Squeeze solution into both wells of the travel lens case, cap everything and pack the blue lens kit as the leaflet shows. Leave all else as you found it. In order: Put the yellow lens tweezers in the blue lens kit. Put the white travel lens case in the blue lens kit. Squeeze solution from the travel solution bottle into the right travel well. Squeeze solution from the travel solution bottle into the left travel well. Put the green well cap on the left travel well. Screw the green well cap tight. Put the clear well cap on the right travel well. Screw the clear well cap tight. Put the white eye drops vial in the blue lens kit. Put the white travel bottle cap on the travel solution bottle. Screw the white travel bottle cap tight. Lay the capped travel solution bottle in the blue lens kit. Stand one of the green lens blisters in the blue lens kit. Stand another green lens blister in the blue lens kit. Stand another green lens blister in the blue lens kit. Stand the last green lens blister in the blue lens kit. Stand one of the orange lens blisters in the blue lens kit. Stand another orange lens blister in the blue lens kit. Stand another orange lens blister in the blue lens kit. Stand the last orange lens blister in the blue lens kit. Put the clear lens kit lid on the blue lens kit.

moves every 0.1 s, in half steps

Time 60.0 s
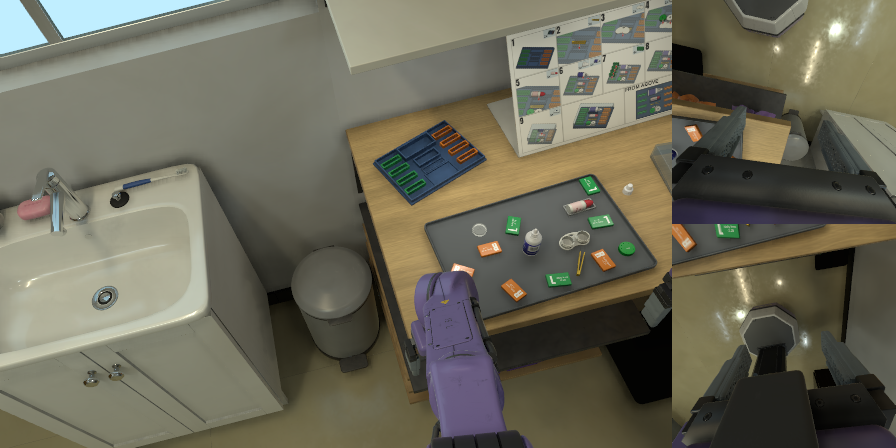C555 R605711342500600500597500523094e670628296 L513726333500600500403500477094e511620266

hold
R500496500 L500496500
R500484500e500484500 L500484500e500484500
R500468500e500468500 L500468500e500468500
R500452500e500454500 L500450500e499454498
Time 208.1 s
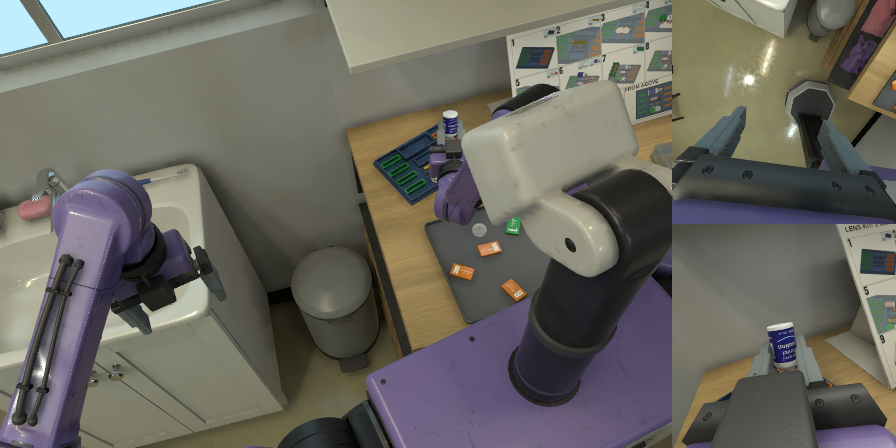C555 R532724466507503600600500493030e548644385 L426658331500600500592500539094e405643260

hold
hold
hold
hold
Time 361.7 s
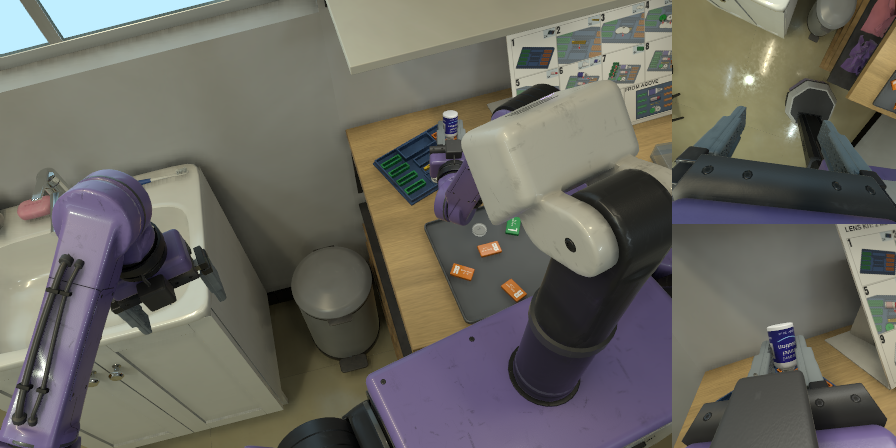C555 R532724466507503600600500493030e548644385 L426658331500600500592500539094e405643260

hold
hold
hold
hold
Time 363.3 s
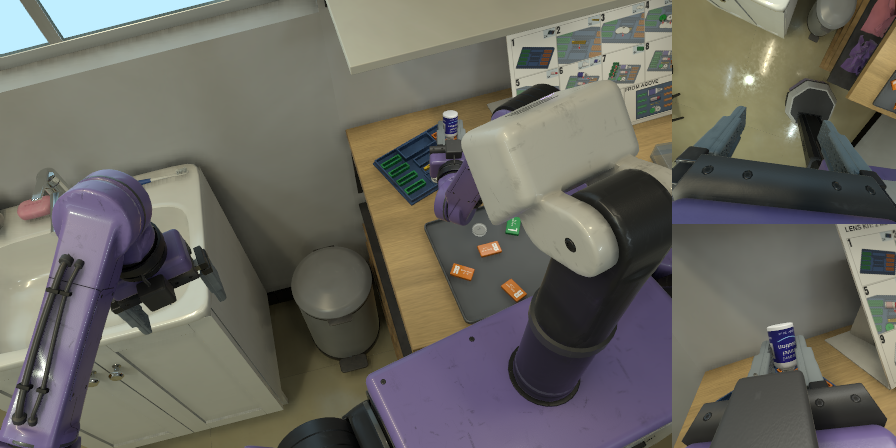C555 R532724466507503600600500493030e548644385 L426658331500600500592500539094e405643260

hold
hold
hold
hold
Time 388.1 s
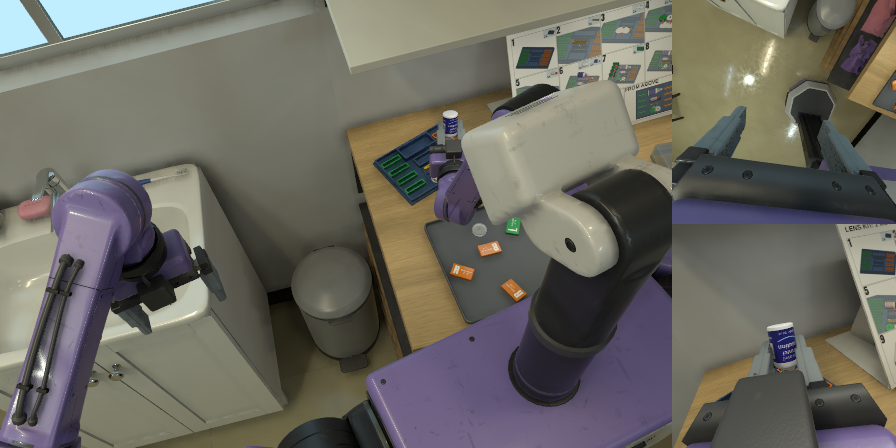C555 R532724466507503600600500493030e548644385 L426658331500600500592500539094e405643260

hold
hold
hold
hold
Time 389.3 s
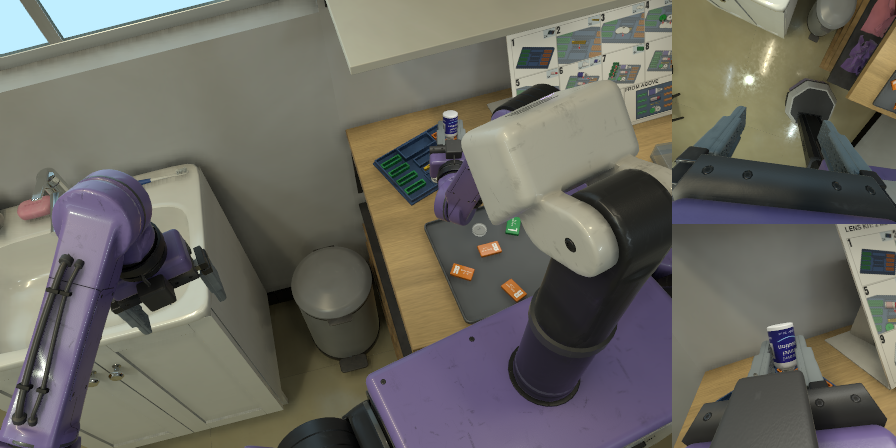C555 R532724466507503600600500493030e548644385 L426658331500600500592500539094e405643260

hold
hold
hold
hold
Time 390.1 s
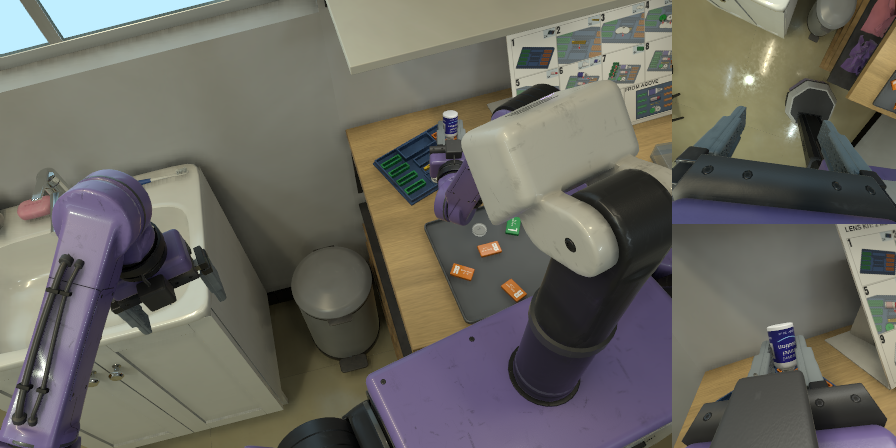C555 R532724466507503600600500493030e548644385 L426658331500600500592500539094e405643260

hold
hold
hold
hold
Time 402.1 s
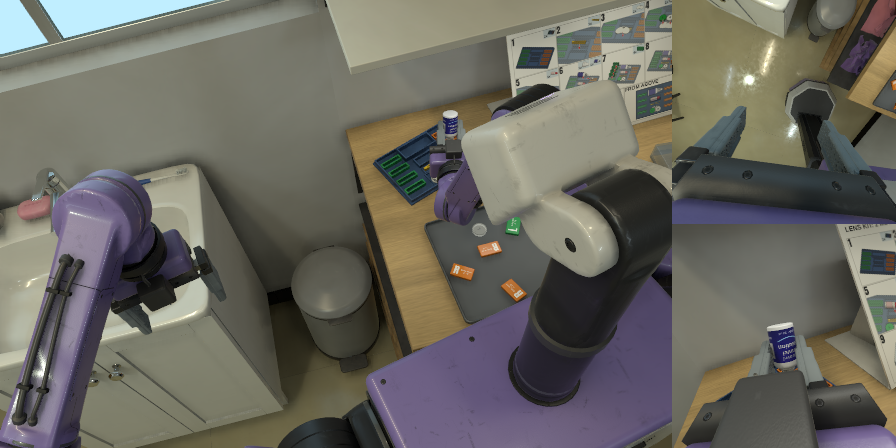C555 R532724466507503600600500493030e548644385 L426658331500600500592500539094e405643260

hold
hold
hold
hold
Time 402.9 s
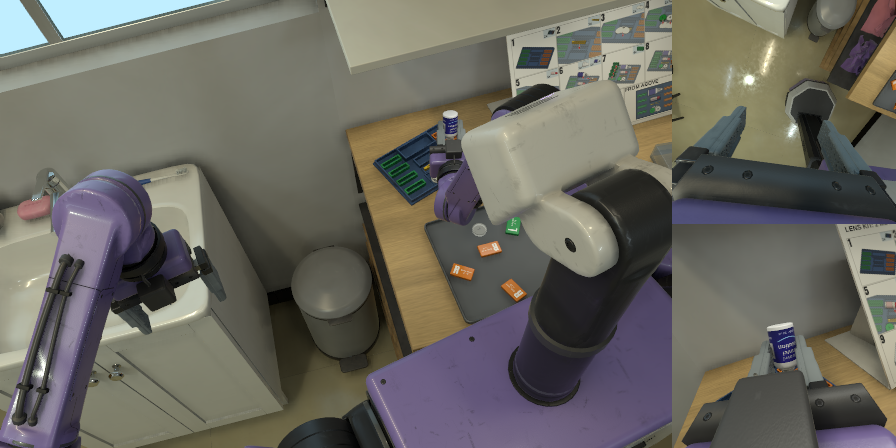C555 R532724466507503600600500493030e548644385 L426658331500600500592500539094e405643260

hold
hold
hold
hold
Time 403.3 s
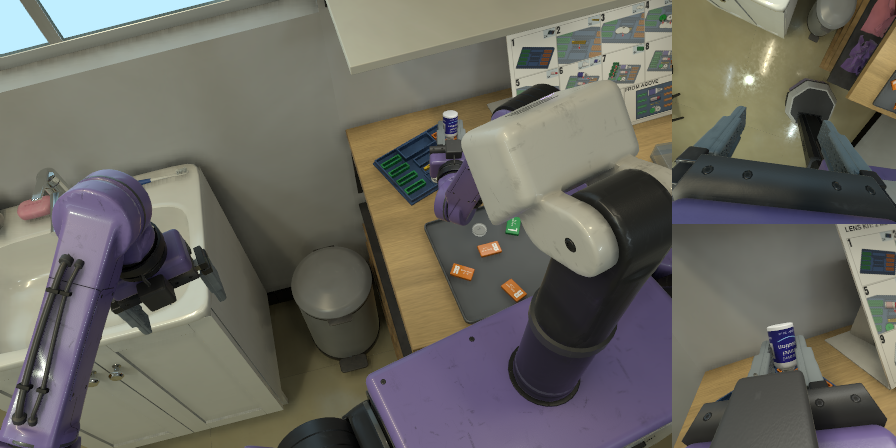C555 R532724466507503600600500493030e548644385 L426658331500600500592500539094e405643260

hold
hold
hold
hold
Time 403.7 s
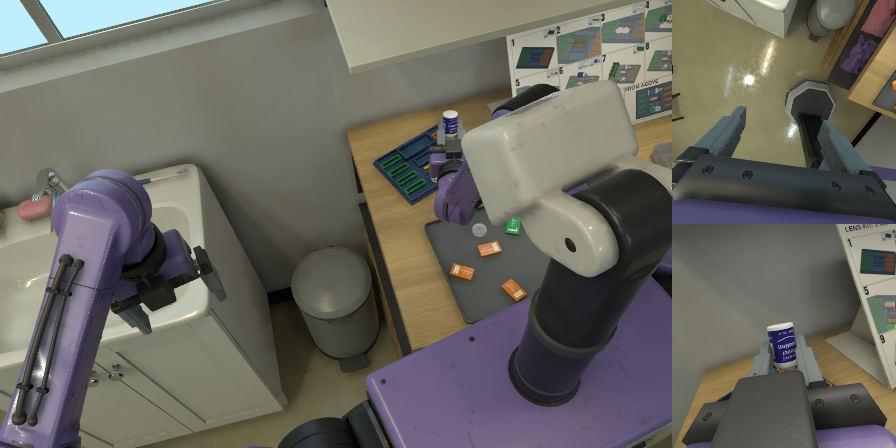C555 R532724466507503600600500493030e548644385 L426658331500600500592500539094e405643260

hold
hold
hold
hold
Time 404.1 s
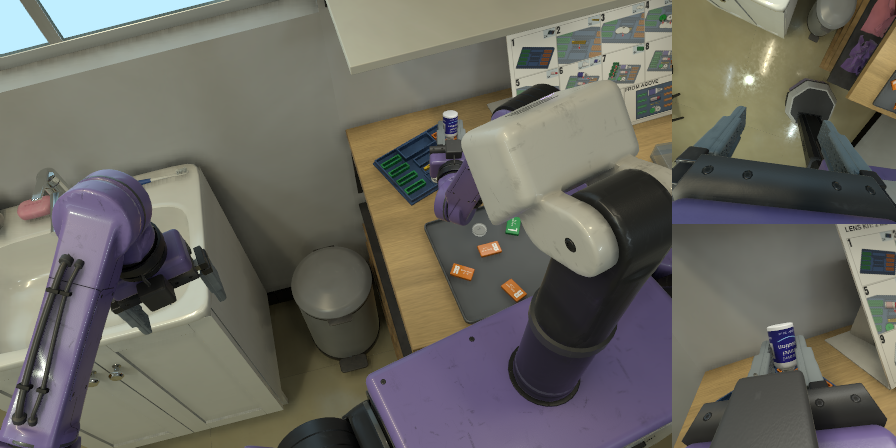C555 R532724466507503600600500493030e548644385 L426658331500600500592500539094e405643260

hold
hold
hold
hold
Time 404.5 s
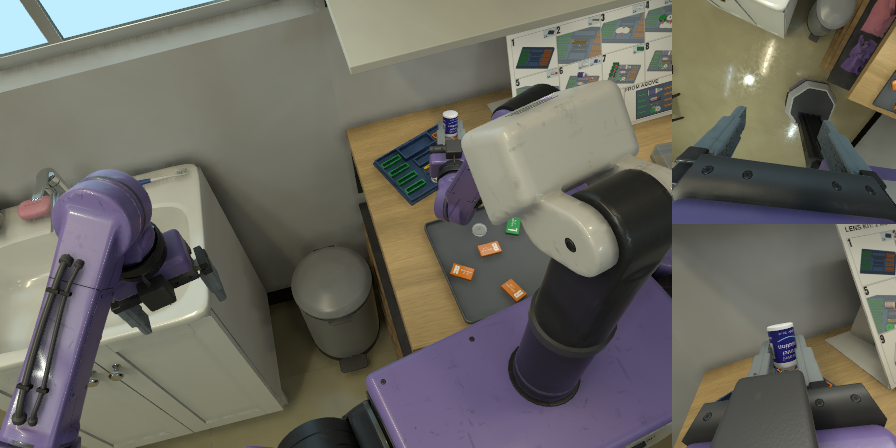C555 R532724466507503600600500493030e548644385 L426658331500600500592500539094e405643260

hold
hold
hold
hold
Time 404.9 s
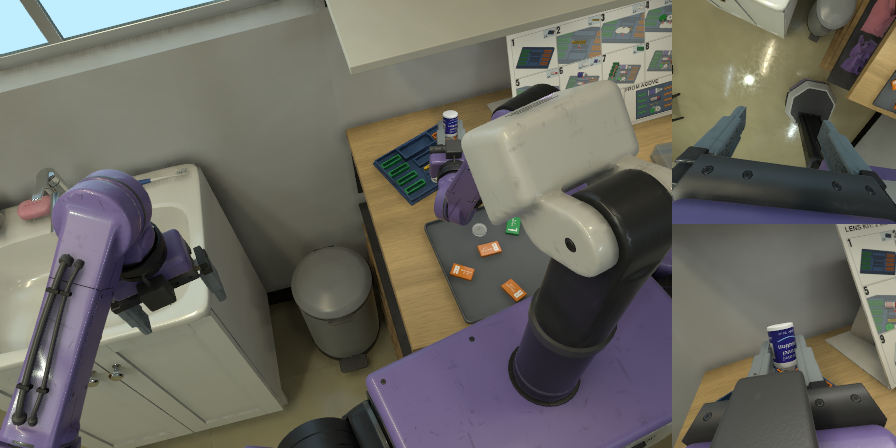C555 R532724466507503600600500493030e548644385 L426658331500600500592500539094e405643260

hold
hold
hold
hold
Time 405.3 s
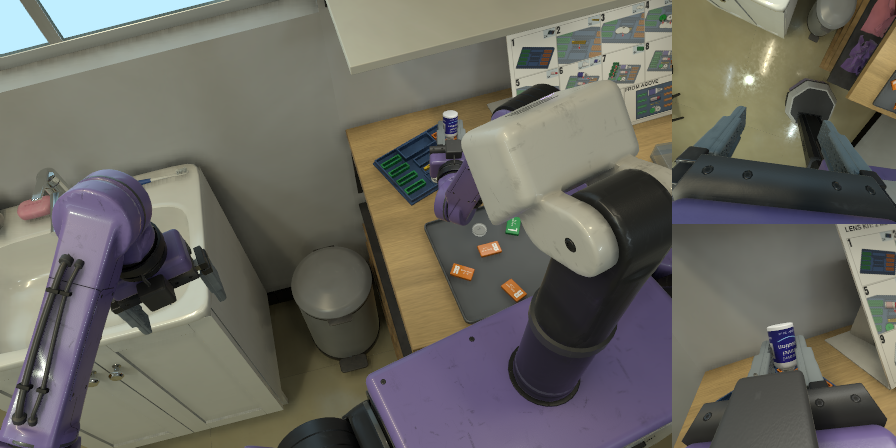C555 R532724466507503600600500493030e548644385 L426658331500600500592500539094e405643260

hold
hold
hold
hold
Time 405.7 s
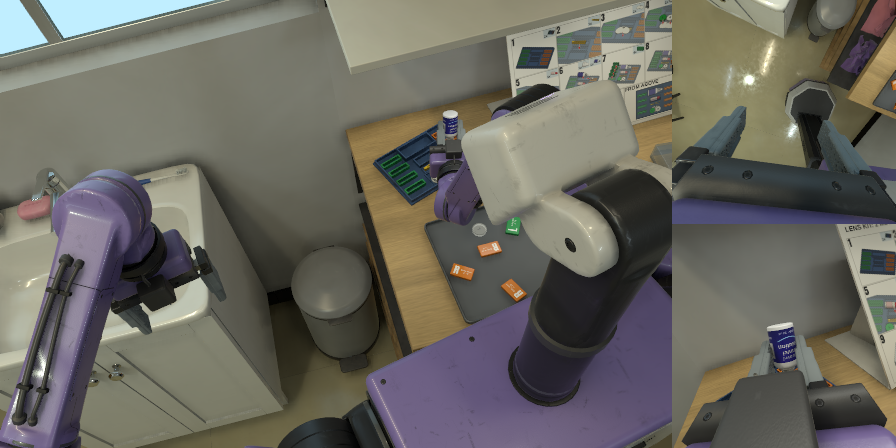C555 R532724466507503600600500493030e548644385 L426658331500600500592500539094e405643260

hold
hold
hold
hold
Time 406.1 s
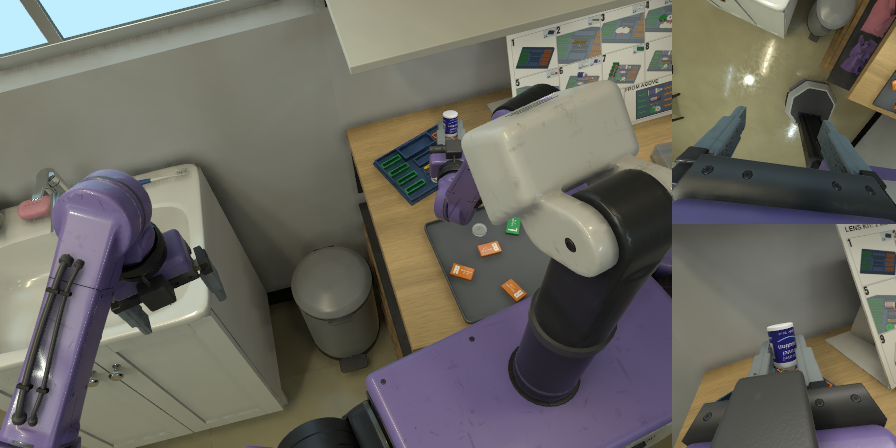C555 R532724466507503600600500493030e548644385 L426658331500600500592500539094e405643260

hold
hold
hold
hold
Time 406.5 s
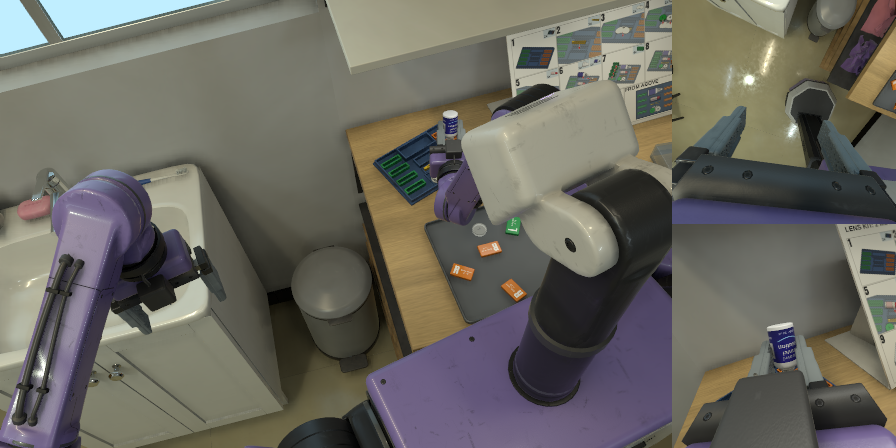C555 R532724466507503600600500493030e548644385 L426658331500600500592500539094e405643260

hold
hold
hold
hold
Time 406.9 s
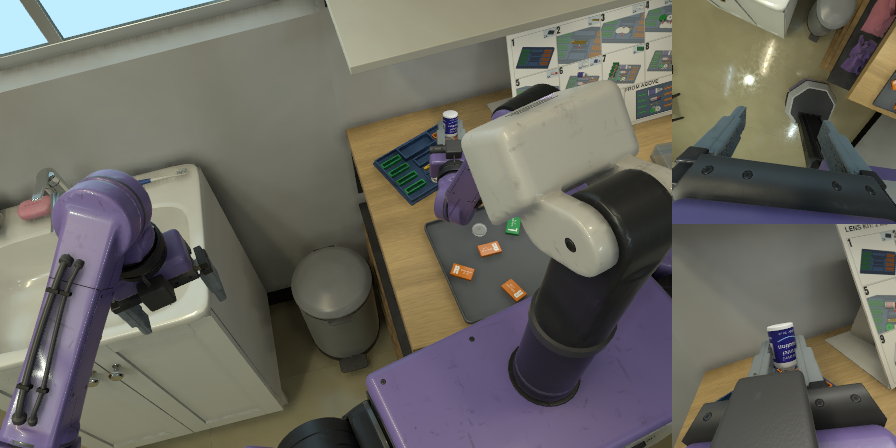C555 R532724466507503600600500493030e548644385 L426658331500600500592500539094e405643260

hold
hold
hold
hold
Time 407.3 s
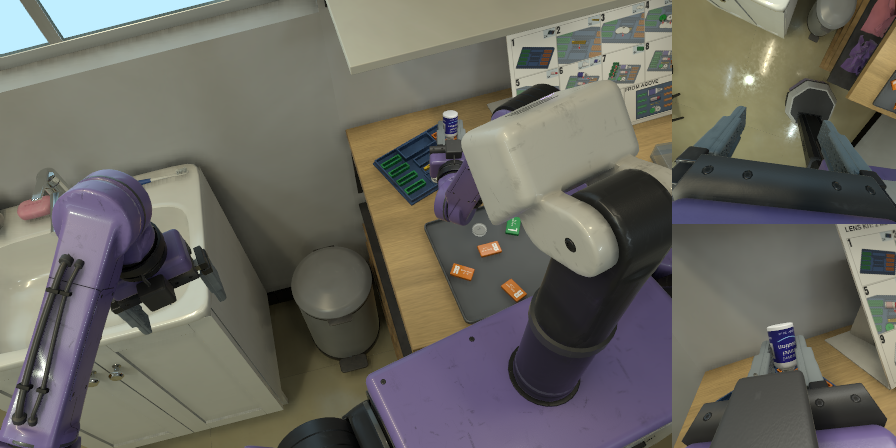C555 R532724466507503600600500493030e548644385 L426658331500600500592500539094e405643260

hold
hold
hold
hold
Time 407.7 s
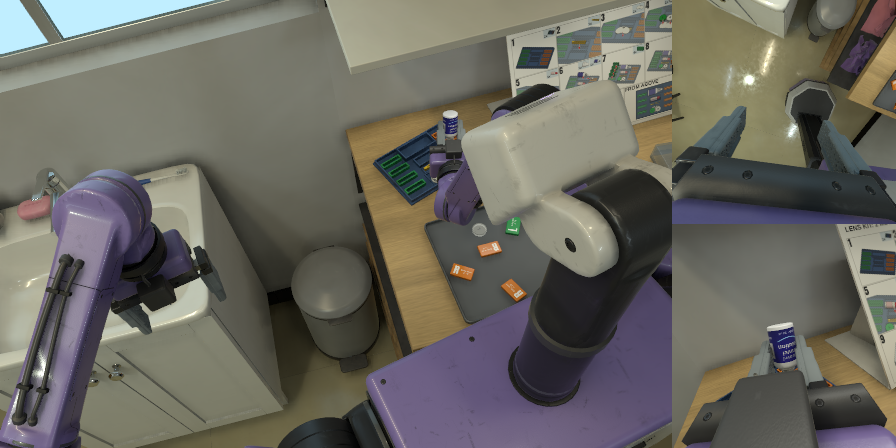C555 R532724466507503600600500493030e548644385 L426658331500600500592500539094e405643260

hold
hold
hold
hold
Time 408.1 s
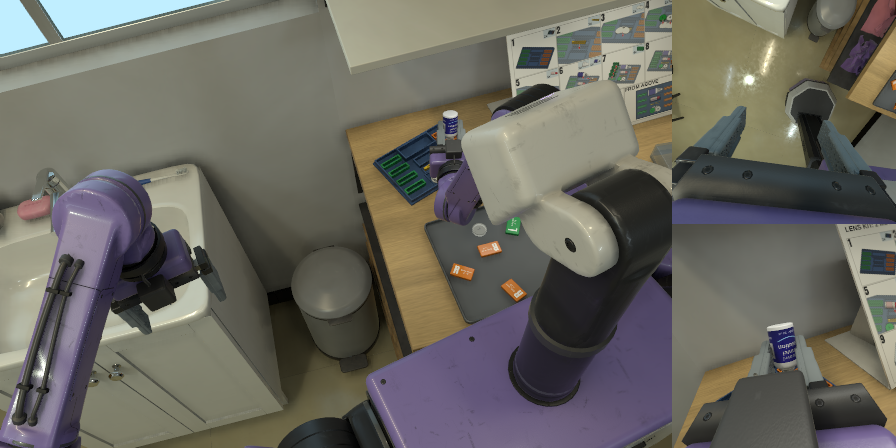C555 R532724466507503600600500493030e548644385 L426658331500600500592500539094e405643260

hold
hold
hold
hold
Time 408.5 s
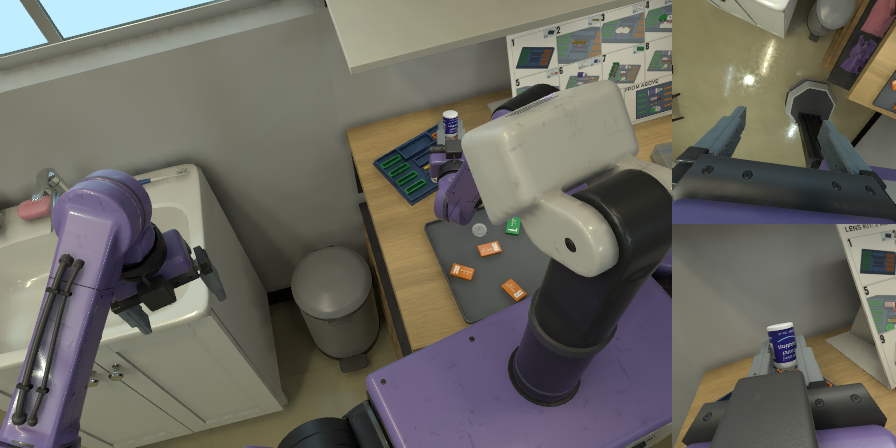C555 R532724466507503600600500493030e548644385 L426658331500600500592500539094e405643260

hold
hold
hold
hold
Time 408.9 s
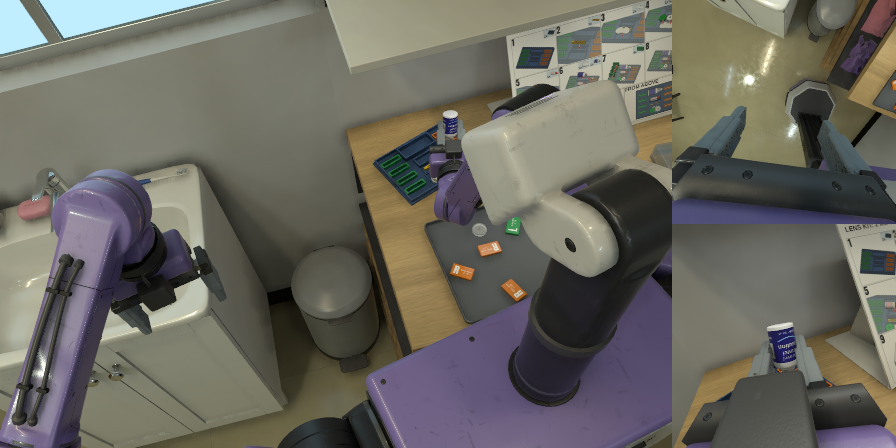C555 R532724466507503600600500493030e548644385 L426658331500600500592500539094e405643260

hold
hold
hold
hold
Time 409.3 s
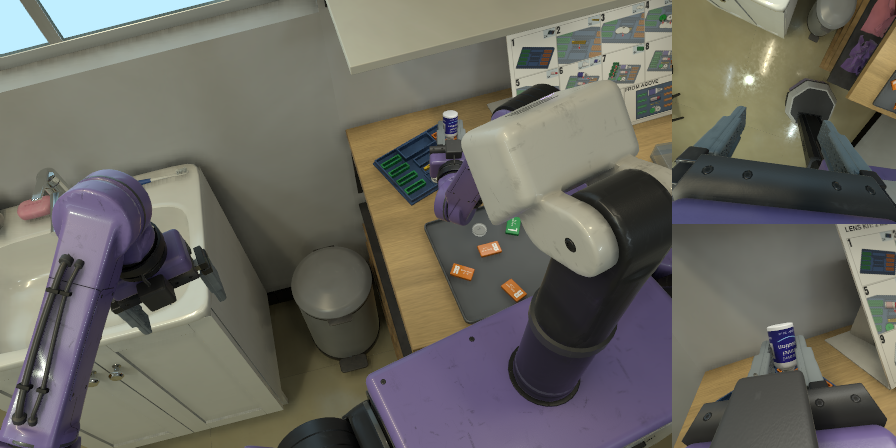C555 R532724466507503600600500493030e548644385 L426658331500600500592500539094e405643260

hold
hold
hold
hold
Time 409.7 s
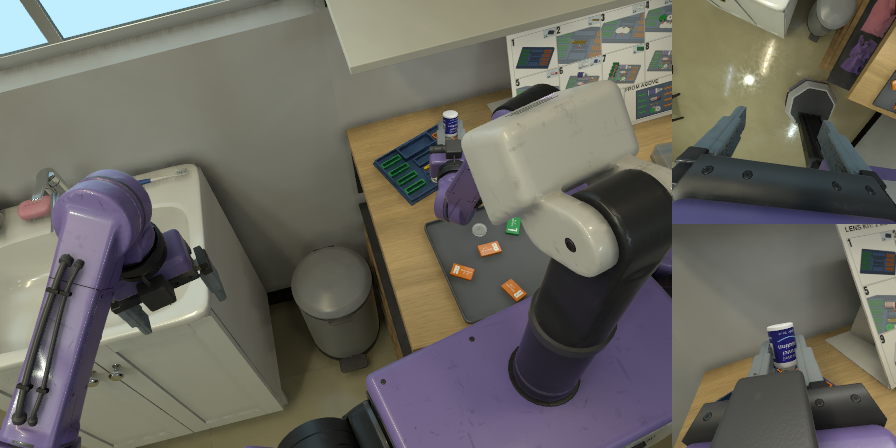C555 R532724466507503600600500493030e548644385 L426658331500600500592500539094e405643260

hold
hold
hold
hold
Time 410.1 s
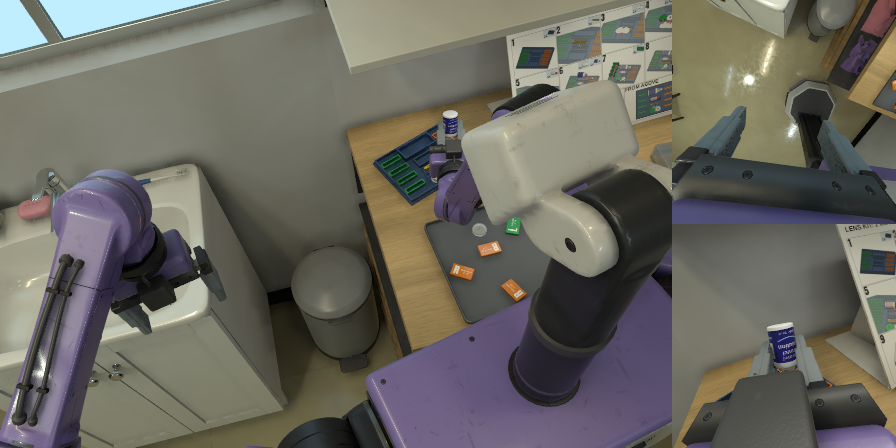C555 R532724466507503600600500493030e548644385 L426658331500600500592500539094e405643260

hold
hold
hold
hold
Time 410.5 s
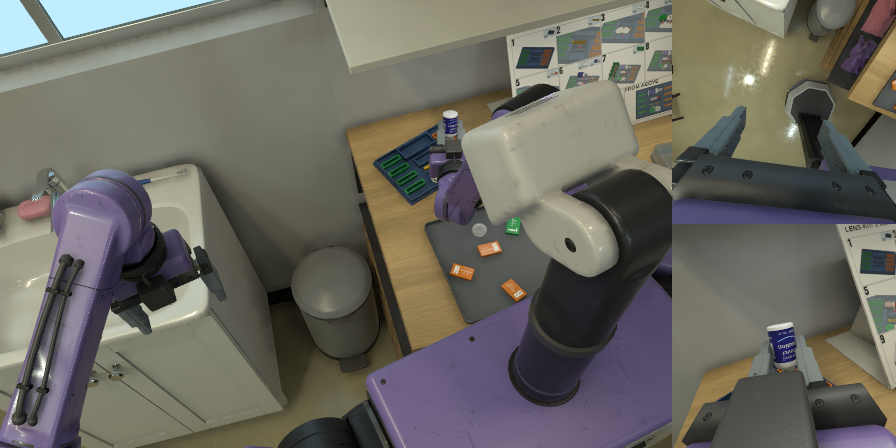C555 R532724466507503600600500493030e548644385 L426658331500600500592500539094e405643260

hold
hold
hold
hold
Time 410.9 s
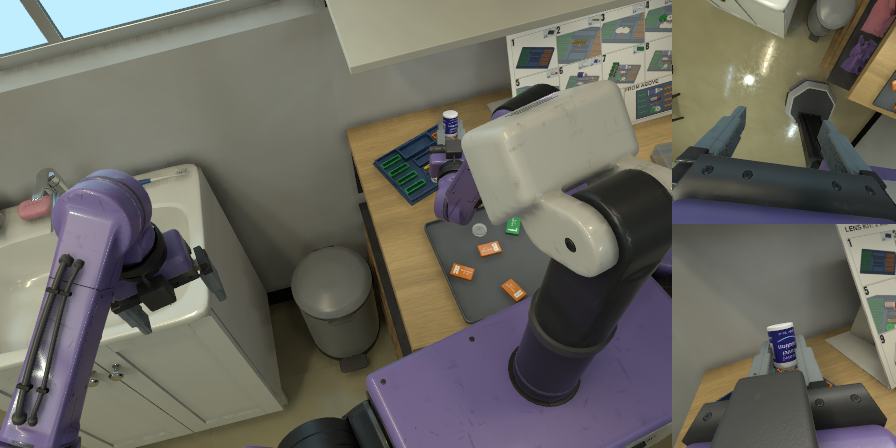C555 R532724466507503600600500493030e548644385 L426658331500600500592500539094e405643260

hold
hold
hold
hold
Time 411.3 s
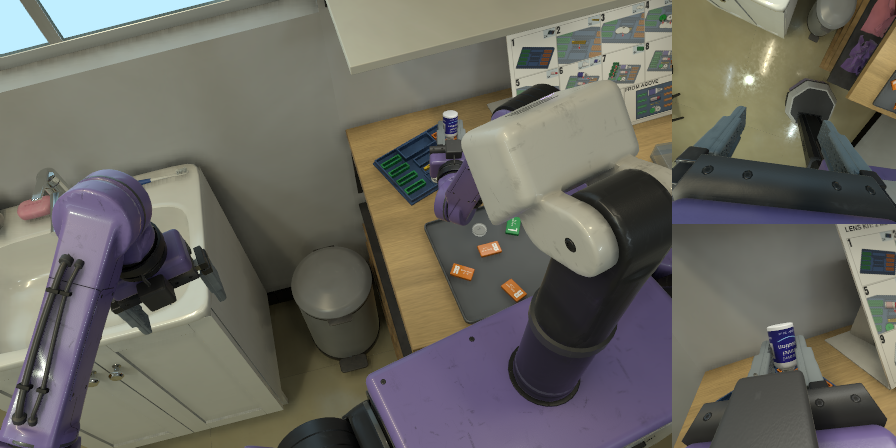C555 R532724466507503600600500493030e548644385 L426658331500600500592500539094e405643260

hold
hold
hold
hold
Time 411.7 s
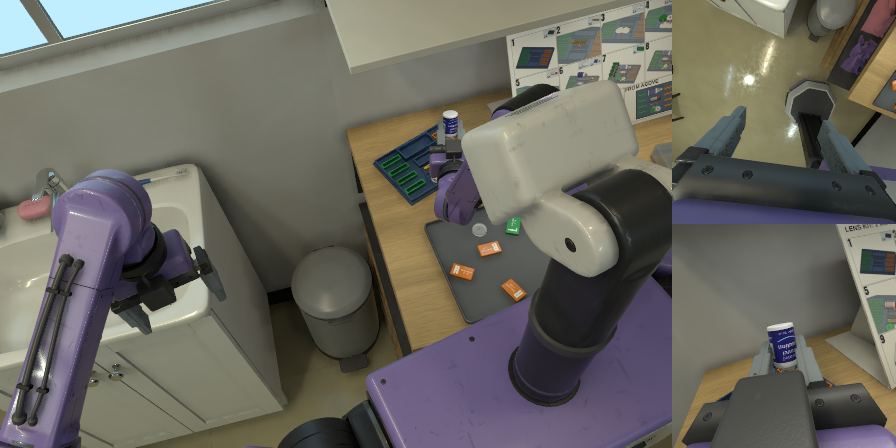C555 R532724466507503600600500493030e548644385 L426658331500600500592500539094e405643260

hold
hold
hold
hold
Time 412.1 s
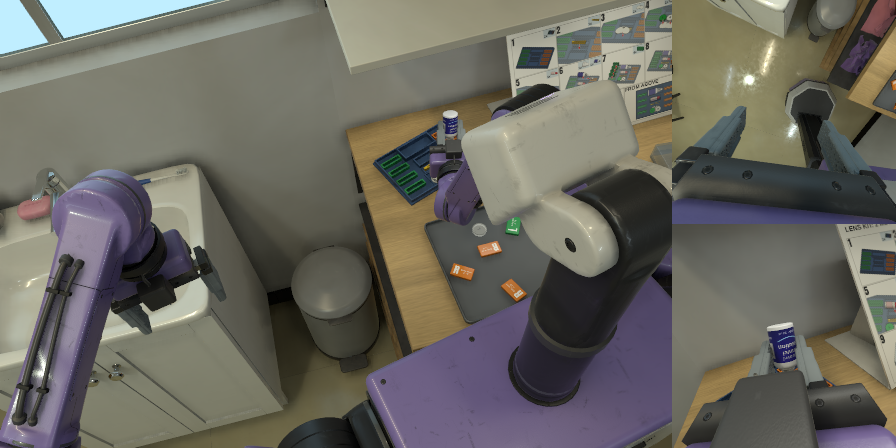C555 R532724466507503600600500493030e548644385 L426658331500600500592500539094e405643260

hold
hold
hold
hold
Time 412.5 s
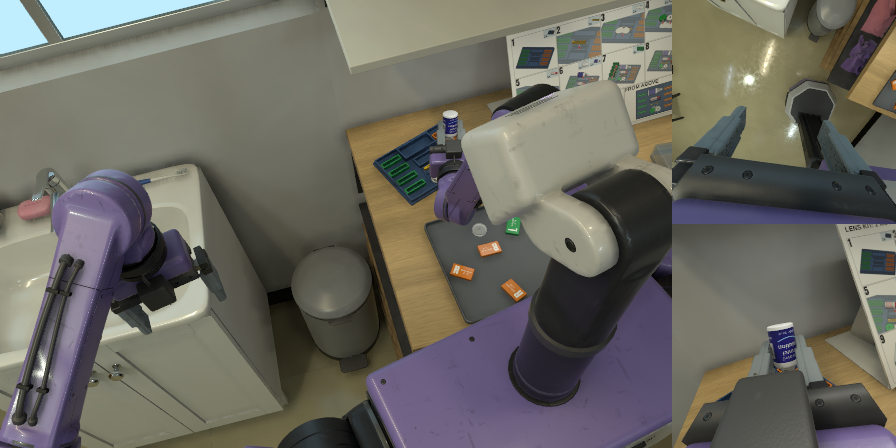C555 R532724466507503600600500493030e548644385 L426658331500600500592500539094e405643260

hold
hold
hold
hold
